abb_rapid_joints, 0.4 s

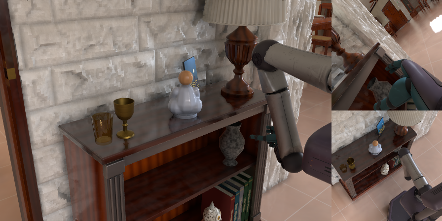R joints 10 88 -8 111 27 -98 100, 488 -203 239, 99 -3 -13, -2 -100 2, 88, tips 15 -4 125, 24 98 125, 6 98 125, -10 40 66, -22 39 60. Torso joints 603. Camera -181 843 800, 71 -60 -37, -64 -77 0
MoveAbsJ [10.2,88.1,-7.8,111.3,27.3,-98.2,100.4], vmax, fine, tool0;
g_MoveTo 87.7;
Set_thumb [15.0,-4.5,124.5];
Set_index [23.7,98.2,125.4];
Set_middle [6.3,98.2,125.4];
Set_ring [-9.7,40.0,65.9];
Set_little [-21.6,39.1,59.8];
Set_torso [603.1];

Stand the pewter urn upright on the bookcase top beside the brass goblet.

MoveAbsJ [13.5,93.1,-7.5,91.9,27.8,-86.0,95.6], vmax, fine, tool0;
Set_thumb [15.1,-4.3,124.5];
Set_index [23.7,98.6,125.4];
Set_middle [6.3,98.8,125.4];
Set_ring [-9.8,40.0,65.5];
Set_little [-21.4,39.1,59.8];
